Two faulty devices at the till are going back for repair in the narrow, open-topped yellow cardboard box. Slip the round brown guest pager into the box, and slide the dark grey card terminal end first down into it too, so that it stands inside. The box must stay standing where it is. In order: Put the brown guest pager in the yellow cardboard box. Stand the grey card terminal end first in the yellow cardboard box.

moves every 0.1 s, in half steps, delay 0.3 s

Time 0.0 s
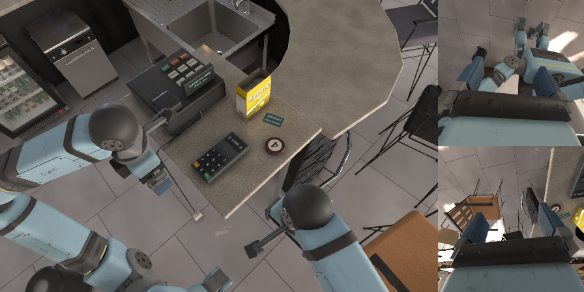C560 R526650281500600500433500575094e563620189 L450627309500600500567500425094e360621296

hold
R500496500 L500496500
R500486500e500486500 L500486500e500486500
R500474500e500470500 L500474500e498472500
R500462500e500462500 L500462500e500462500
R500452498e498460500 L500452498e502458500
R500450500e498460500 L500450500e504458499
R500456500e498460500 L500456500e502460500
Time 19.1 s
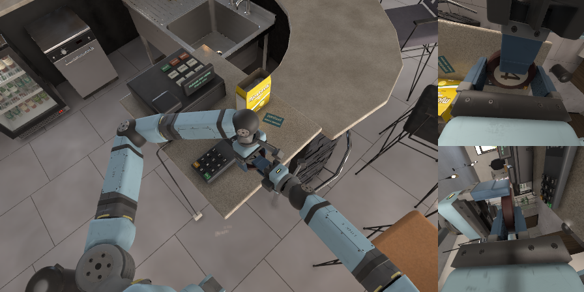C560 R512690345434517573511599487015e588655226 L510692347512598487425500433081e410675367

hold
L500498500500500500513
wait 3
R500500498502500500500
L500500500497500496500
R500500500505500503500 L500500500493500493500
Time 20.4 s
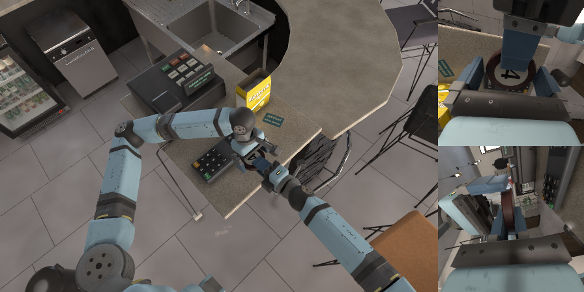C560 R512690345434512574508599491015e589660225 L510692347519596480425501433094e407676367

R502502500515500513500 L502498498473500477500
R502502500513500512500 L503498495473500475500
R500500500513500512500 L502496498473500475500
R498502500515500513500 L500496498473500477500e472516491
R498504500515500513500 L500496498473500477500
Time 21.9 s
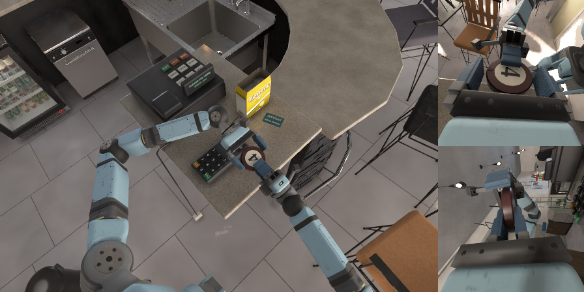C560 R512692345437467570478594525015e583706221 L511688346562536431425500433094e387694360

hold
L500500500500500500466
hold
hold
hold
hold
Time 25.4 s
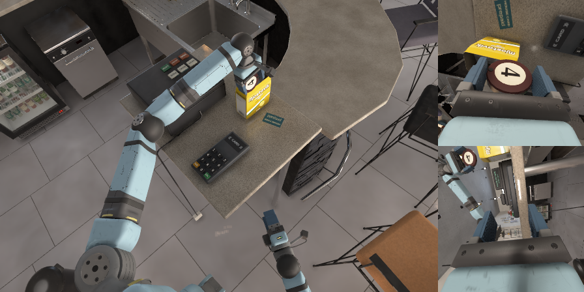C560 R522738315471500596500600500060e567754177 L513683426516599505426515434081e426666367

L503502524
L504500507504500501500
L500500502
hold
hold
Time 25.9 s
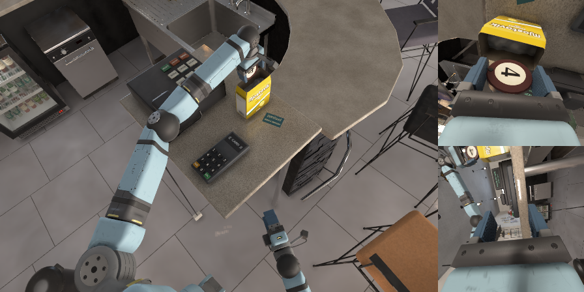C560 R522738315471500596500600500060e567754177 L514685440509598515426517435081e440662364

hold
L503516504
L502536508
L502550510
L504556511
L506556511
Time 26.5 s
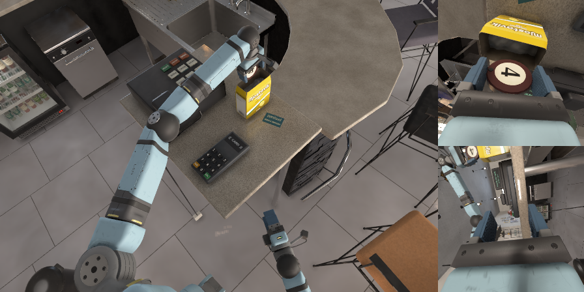C560 R522738314471500596500600500060e567753177 L514686440509598516426517436081e441662364

L506556509
L504552507
L502548508
L502538508
L503528506
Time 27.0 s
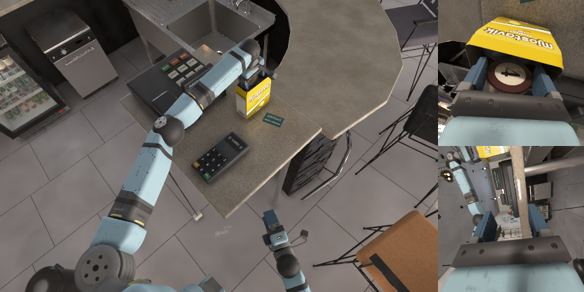C560 R522738315471500596500600500060e567754177 L515701443509598516426517436081e443669364

L502514502
hold
hold
hold
L500500500500500500510
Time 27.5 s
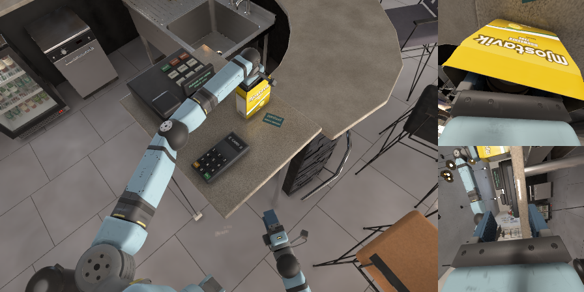C560 R522738315471500596500600500060e567754177 L516711445509598516426517436081e446673363

L500500500500500500508
hold
hold
hold
hold
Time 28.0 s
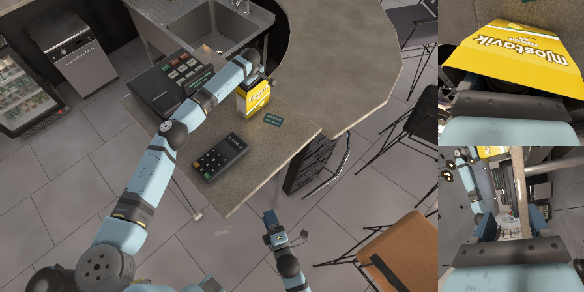C560 R522738315471500596500600500060e567753177 L516711445509598516426517436091e446673363

L499480496
L496456493e485476505
L494434489
L493422483
L480422473498500500500
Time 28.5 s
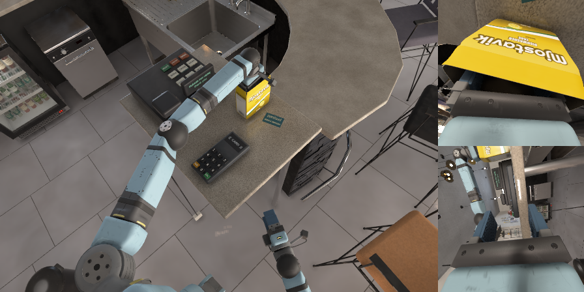C560 R522738315471500596500600500060e567754177 L516710445509598516425517436089e445673363

L468432461494500503500
L447458447491498504500
L430484434489498506500e396504512
L421494430487500507500
L423496428487500507500
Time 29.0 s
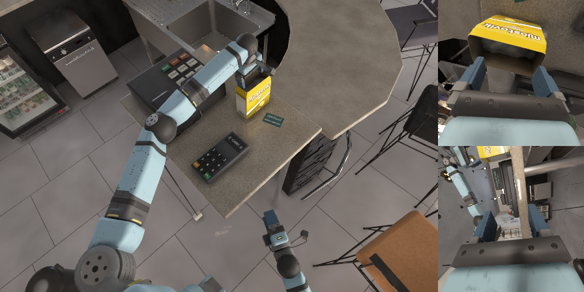C560 R522738315471500596500600500060e568753177 L512690438508599515425516435089e435665366

L427502427487500507500
L427512431487500505500
L433538438491500504500
L443564448493500504500
L457582459e434520484
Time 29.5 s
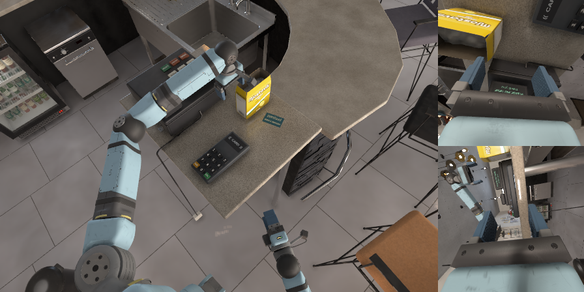C560 R522738315471500596500600500060e568754177 L491687419502600505425505434089e407668367

L468592470
L472598473
L472596473
L473588475
L475580476
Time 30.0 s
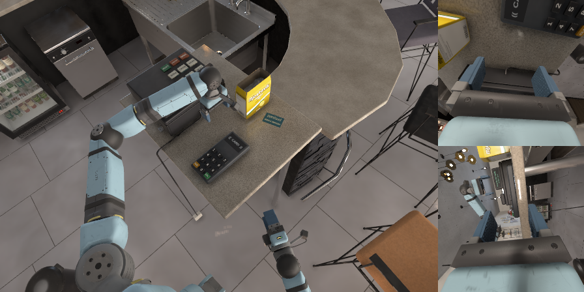C560 R522738315471500596500600500060e568754177 L477705406500600501425501433089e387674364

L482560483
L488538490
L495518495
L497506496
hold
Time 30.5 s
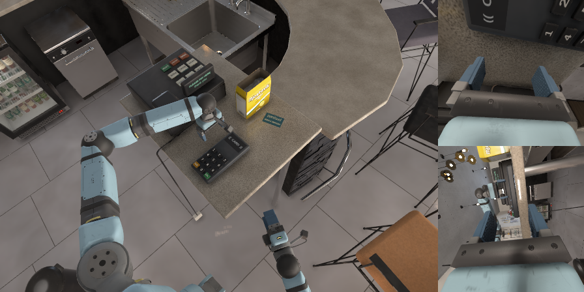C560 R522738315471500596500600500060e568754177 L470727400500600500425500433089e378679360

L500500500
hold
hold
L502522498500500500505
L505544495
L510548490e509508502
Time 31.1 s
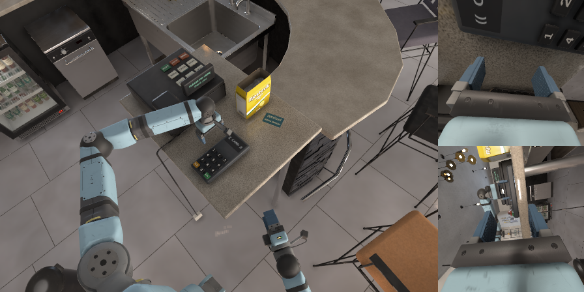C560 R522738315471500596500600500060e568754177 L469730399500600500425500433089e377680360

L517542482500502500500e515506505
L533524469500506500500
L544508457500512500500
L553500449500516500500
L557498446500518500500
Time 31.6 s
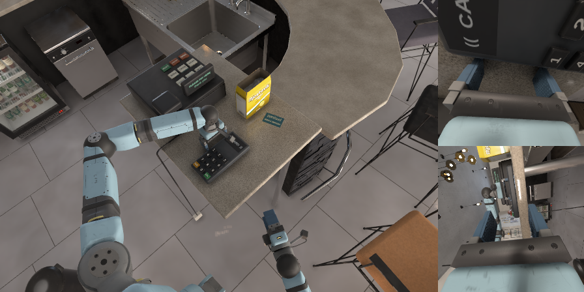C560 R522738315471500596500600500060e568754177 L472740396500600500425500434094e379682360

L556498444500520500500
L556500442500520500500
L553500439500520500500e543504510
L548500442500518500500
L537500452500514500500
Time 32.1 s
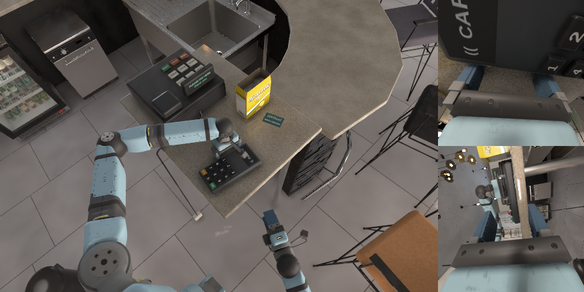C560 R522738315471500596500600500060e567754177 L487741381500600500415500448094e388685363

L528500464500510500500
L515500481500506498500
hold
hold
hold
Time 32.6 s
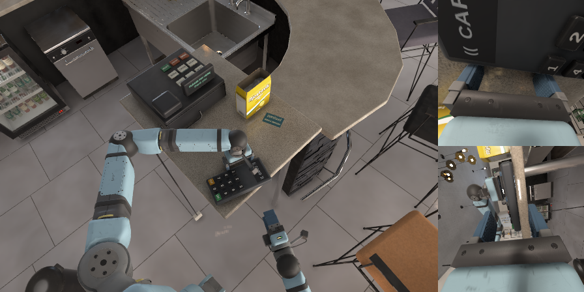C560 R522738315471500596500600500060e567754177 L498741368500600500408500461094e397687364

L509500486500504500500
L517500470500508500500
L521500463500510500500
L523498463500510500500
L522500465500510500500
R498500502 L517498474500508500500
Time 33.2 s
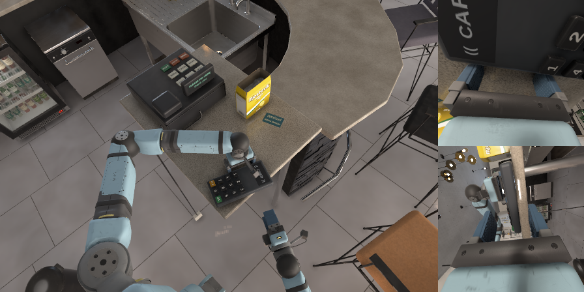C560 R522738315471500596500600500060e568754177 L499741365500600500407500464094e399688365

R495500515 L507486493
R490500533 L497472515
R484500552 L491454528496498499500
R478500565 L490436533491494496500
R478498565 L491422528486490493500
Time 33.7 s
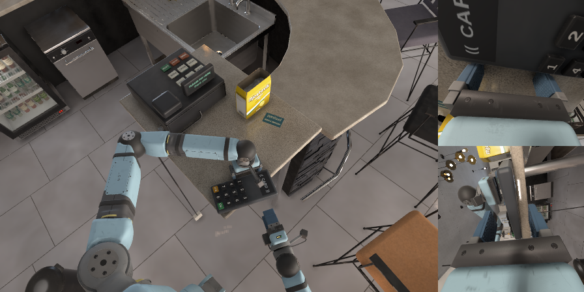C560 R522738316471500596500600500060e567754178 L504739357500600500404500471094e404689365

R482498554 L494416522484488491500e480470502
R488498541 L497420515484490491500e488470502
R492500530 L497428515486492493500
R495500515 L498448513489492494500
L498468509493494497500
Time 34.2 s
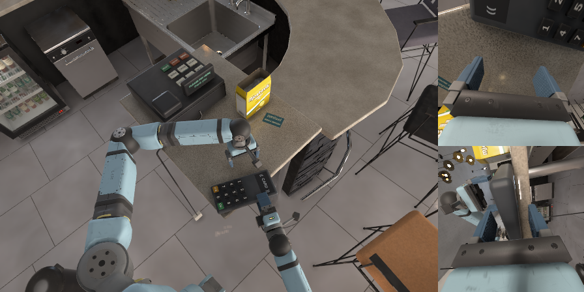C560 R517738332471500596500600500060e562751194 L502721365506599491406502465094e400682366

R500500500 L499482504498498498500
hold
hold
hold
hold
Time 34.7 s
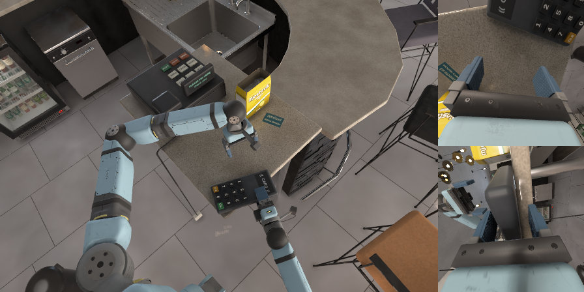C560 R516738336471500596500600500060e560751198 L501708368511598483409503459094e398679366

hold
R500500500500500500460
R500500500500500500460
R500500500500500500460
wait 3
R500500500500500500461
R500502500
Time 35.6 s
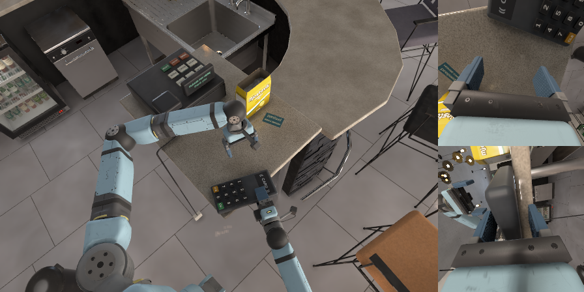C560 R516738336471500596500600500050e560751198 L501708368511598483409503459094e398679366

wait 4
R500482500e496500501 L497478496495498497466
R500460500e503496506 L495454493491494496500
R498434500506498497500 L489428488486490493500
R496424501509496492500 L487408484484488491500
R494428501513496485500 L486398482482488489500
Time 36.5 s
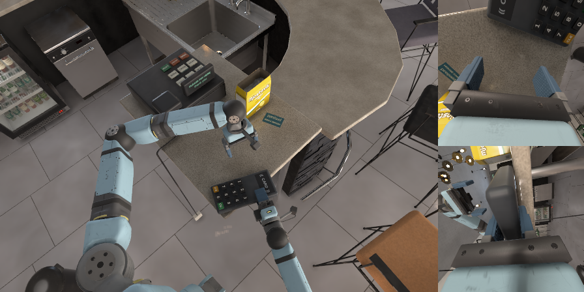C560 R516737336471501596501600499030e560751198 L501706367512597481409504459094e397678366

R494440501518494478500 L486396482480488490500e485472499
R494446503517492474500 L487394484480486490500
R495446505517492472500 L486394482482486489500
R493446504519492472500 L486394482482488489500
R492446502519492472500 L486396482479488488500
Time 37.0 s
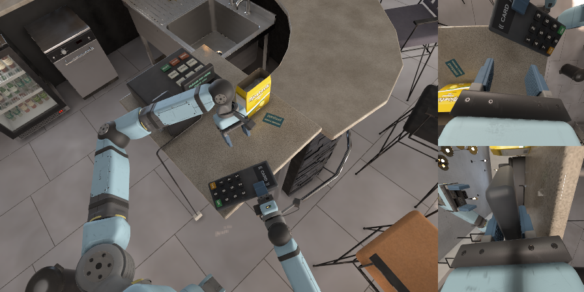C560 R515720337468497595515599509030e568743203 L498681363523592468414504448060e394673365

R493446504517492474500 L488400482480488490500e498474498
R493446504517492474500 L489408486482488491500
R494448503517494472500 L492430489486490493500
R494448503519494472500 L495454493491494494500
R494448503519492474500 L497476496
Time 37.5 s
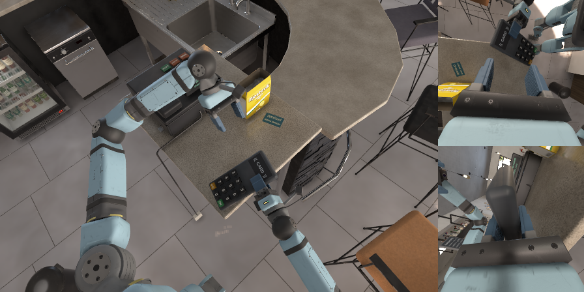C560 R513705338458492591541587526030e579727209 L494652359537582456422501437060e393666365

R494448503517492474500 L498494498
R493448504517492472500
R492446502517492472500 L500500498
R492446502517494472500
R494446503519492472500
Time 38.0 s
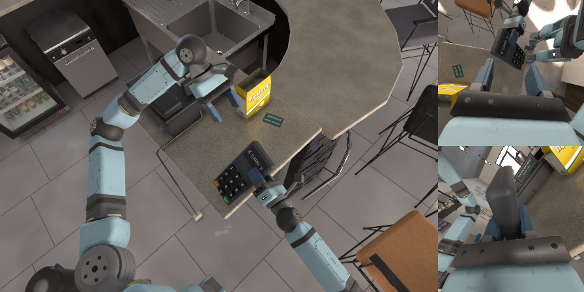C560 R511691339450491586562566543030e587708215 L493640357543576452425500433060e393664365

R494448503519492472500
R494448503517494472500
R492448502517492472500
R492448502519492472500
R494452503517494474500
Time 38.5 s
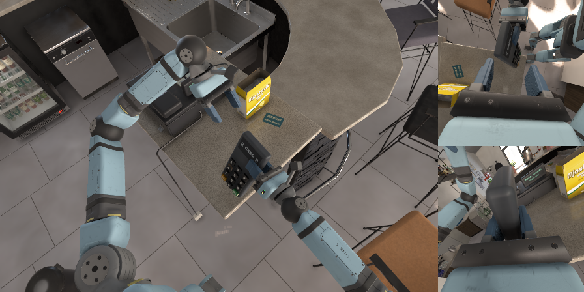C560 R509677340441494581573537557030e592686219 L493640357543576452425500433060e393664365

R496456503516494477500
R496466501513494483500
R496476501508496488500
hold
R500494500502500500500
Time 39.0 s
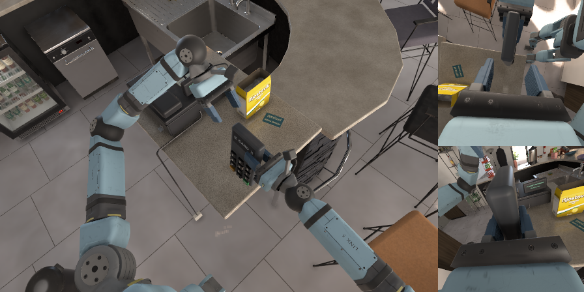C560 R508664341435499576575507565030e592666222 L493641357543576452425500433060e393664365

hold
hold
L508516488
L518534478
L527546470
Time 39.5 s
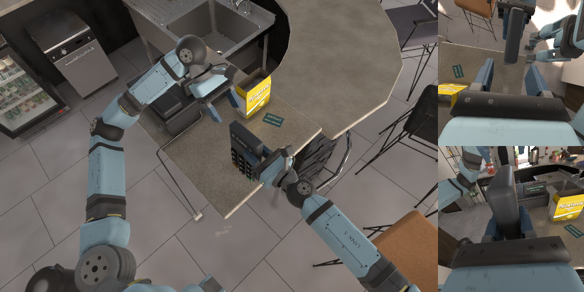C560 R507661341433500574574500567030e592661222 L493641357543576452425500433060e393664365

L532554465
L527546470
L518534478e498506500
L508518488
L501502496
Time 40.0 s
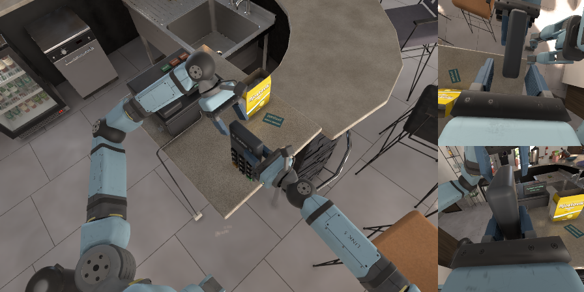C560 R507661341433500574574500567030e592661222 L498650351543577452425500433060e394668365

hold
hold
L500500498500500500460
L500500498500500500460
L500500498500500500460
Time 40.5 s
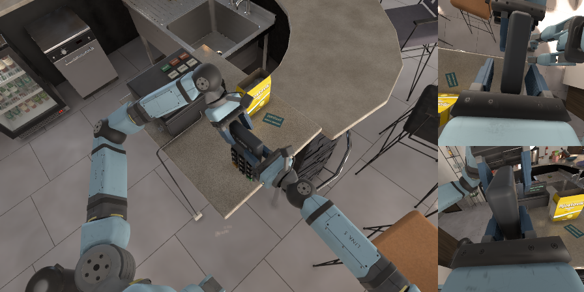C560 R507661341433500574574500567030e592661222 L501655348543576452425500433060e394668365

L500500500500500500465
hold
hold
hold
hold
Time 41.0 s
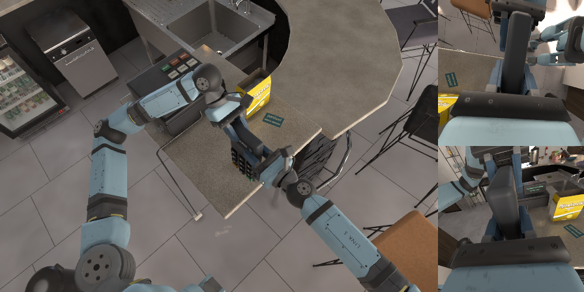C560 R507662341433500575575500567030e592661222 L501655348543576452425500433030e394668365

R500498498500500500520
hold
hold
hold
hold
R500500498 L498494498
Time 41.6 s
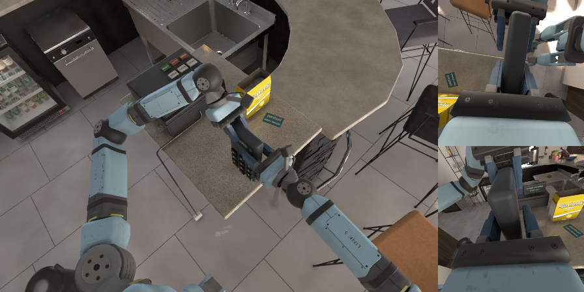C560 R507661341433501575575500567050e592661222 L501656348543577452425500433030e394668365

hold
hold
hold
R511500486500500500510 L490486512500494500500
R526500468 L479474527500486500500
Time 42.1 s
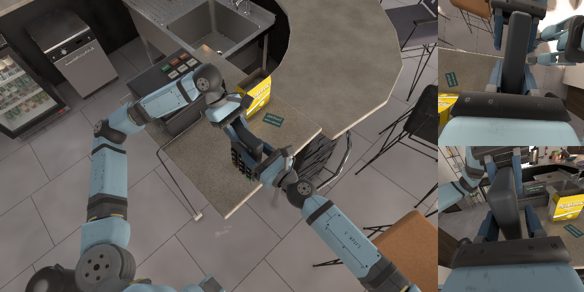C560 R507661341433500575575500567050e592661222 L501655348543577452425500433030e394668365

R543498451 L467460541500478498500
R551498439 L466452554500472498500
R555498436e542496433 L479460561500466498500
R554500441e537492431 L497476560498466498500
R542500455 L510486561498466498500e496494499
